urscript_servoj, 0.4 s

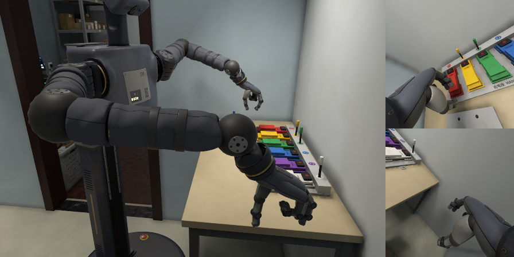R joints 90 47 -96 74 98 -48 -11, 671 -261 982, 0 -1 -100, 82 57 0, 79, tips 15 0 125, 24 93 126, 6 94 126, -10 40 66, -21 39 60. L joints 60 110 -74 121 60 -49 58, 385 542 982, 0 1 -100, -87 -50 -1, 30, tips 14 -25 124, 24 -69 125, 7 -69 125, -9 -40 65, -22 -39 59. Torso joints 706. Base. Camera 730 -745 1346, -44 83 -34, 89 46 -1
servoj([1.5752, 0.8218, -1.6746, 1.2910, 1.7114, -0.8405, -0.1908]) # right
rq_move(45) # right
set_thumb([0.015, 0.000, 0.125]) # right
set_index([0.024, 0.093, 0.126]) # right
set_middle([0.006, 0.094, 0.126]) # right
set_ring([-0.010, 0.040, 0.066]) # right
set_little([-0.021, 0.039, 0.060]) # right
servoj([1.0517, 1.9236, -1.2993, 2.1070, 1.0452, -0.8598, 1.0048]) # left
rq_move(176) # left
set_thumb([0.014, -0.025, 0.124]) # left
set_index([0.024, -0.069, 0.125]) # left
set_middle([0.007, -0.069, 0.125]) # left
set_ring([-0.009, -0.040, 0.065]) # left
set_little([-0.022, -0.039, 0.059]) # left
set_torso([0.706])
set_base([0.000, 0.000, 0.0000])

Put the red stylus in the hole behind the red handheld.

servoj([1.5754, 0.8183, -1.6750, 1.2876, 1.7106, -0.8408, -0.1903]) # right
rq_move(44) # right
servoj([1.0383, 2.2275, -1.4450, 2.2795, 1.1038, -0.6090, 0.8400]) # left
set_index([0.023, -0.070, 0.125]) # left
set_little([-0.021, -0.039, 0.059]) # left
set_base([0.000, 0.000, 0.0002])
